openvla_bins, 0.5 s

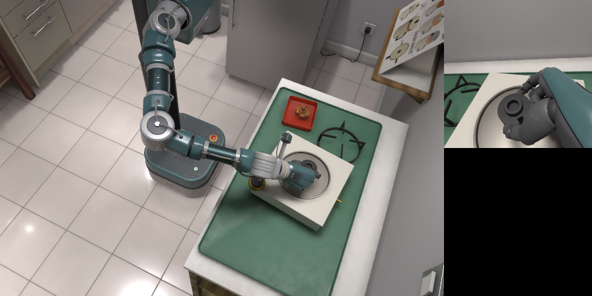R 285 67 1231, 38 -12 92, 82 51 -27, 33, tips 14 14 124, 14 79 125, 6 45 63, -10 42 56, -22 42 51. Base. Camera 1216, 3 -52 -85

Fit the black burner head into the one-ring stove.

126 131 133 131 127 126 48 128 128 128 128 128 128 128 128 128 128 128 128 128 128 128 128 128 128
